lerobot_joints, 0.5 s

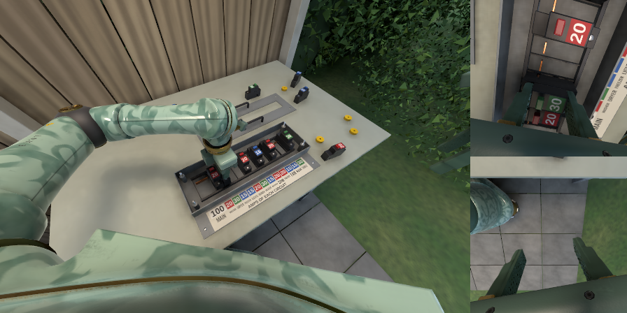R joints 126 80 -107 116 -122 120 -58, 391 -401 213, 0 0 -100, 80 -60 0, 66. L joints 74 30 -81 120 113 -121 -101, 372 90 58, 0 1 -100, -76 -65 0, 43. Torso joints 327. Base. Head 9 56. Camera 140 11 490, 55 9 -83, 15 -99 0
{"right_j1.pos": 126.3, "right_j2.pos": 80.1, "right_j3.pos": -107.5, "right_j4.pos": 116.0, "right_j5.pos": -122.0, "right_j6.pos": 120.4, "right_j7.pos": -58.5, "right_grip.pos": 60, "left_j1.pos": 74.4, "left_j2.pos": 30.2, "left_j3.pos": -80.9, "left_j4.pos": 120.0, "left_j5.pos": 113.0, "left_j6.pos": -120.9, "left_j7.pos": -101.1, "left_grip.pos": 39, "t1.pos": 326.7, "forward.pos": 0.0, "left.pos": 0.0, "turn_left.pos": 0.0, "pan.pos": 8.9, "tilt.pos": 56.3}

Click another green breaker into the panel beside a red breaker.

{"right_j1.pos": 126.2, "right_j2.pos": 79.8, "right_j3.pos": -107.5, "right_j4.pos": 115.7, "right_j5.pos": -121.9, "right_j6.pos": 120.4, "right_j7.pos": -58.5, "right_grip.pos": 60, "left_j1.pos": 71.8, "left_j2.pos": 30.2, "left_j3.pos": -80.9, "left_j4.pos": 118.9, "left_j5.pos": 109.8, "left_j6.pos": -120.0, "left_j7.pos": -102.9, "left_grip.pos": 28, "t1.pos": 326.2, "forward.pos": 0.0, "left.pos": 0.1, "turn_left.pos": 0.0, "pan.pos": 8.7, "tilt.pos": 56.3}
